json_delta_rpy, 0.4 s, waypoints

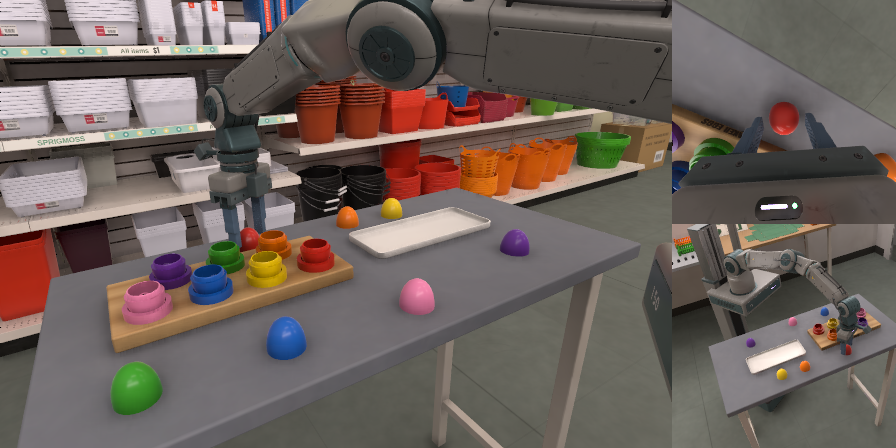R 760 -105 28, 0 0 -100, 0 -100 0, 60. Base. Camera 291 424 304, 44 -82 -36, -89 -46 -4

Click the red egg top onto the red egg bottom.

{"arm": {"position": {"x": 0.8, "y": -0.6, "z": -4.1}, "rotation": {"roll": -0.2, "pitch": 0.1, "yaw": 0.0}}, "base": {"forward": -0.3, "left": 0.0, "turn_left": -0.1}}
